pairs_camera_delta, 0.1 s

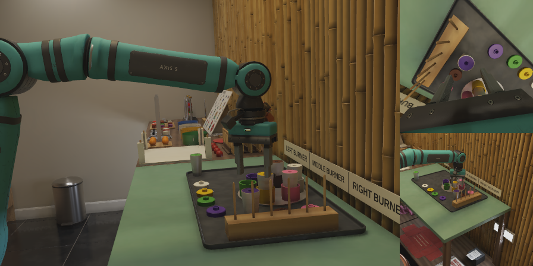R 133 94 890, 6 99 16, -83 -4 56, 63. Base. Camera 1168, -6 -99 -15

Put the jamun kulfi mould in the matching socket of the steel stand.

position x=-10 y=+16 z=-8 rotation rx=-0.1 ry=+0.0 rz=+0.2 | base forward=+0 left=+0 turn_left=+0.0
